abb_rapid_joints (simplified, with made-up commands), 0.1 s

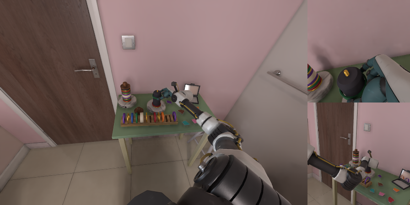R joints 11 56 79 67 -29 52, 565 -560 122, 62 53 -58, 65 -76 1, 41, tips 15 9 124, 15 86 126, 6 45 62, -10 43 56, -22 41 51. Torso joints 302. Head -41 38. Camera 89 -63 650, 55 -52 -66, -66 -75 4
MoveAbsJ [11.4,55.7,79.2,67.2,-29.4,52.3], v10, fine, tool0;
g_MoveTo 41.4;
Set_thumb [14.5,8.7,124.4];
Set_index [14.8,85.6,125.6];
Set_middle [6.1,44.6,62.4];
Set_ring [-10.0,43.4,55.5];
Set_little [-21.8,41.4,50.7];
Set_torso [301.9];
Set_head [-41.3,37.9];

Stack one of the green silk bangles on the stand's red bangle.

MoveAbsJ [13.6,51.1,73.3,70.1,-28.3,43.3], v300, fine, tool0;
g_MoveTo 26.5;
Set_thumb [15.6,25.4,123.3];
Set_index [15.9,70.6,124.9];
Set_middle [6.1,44.7,62.3];
Set_ring [-10.2,43.7,55.3];
Set_little [-21.3,41.0,50.9];
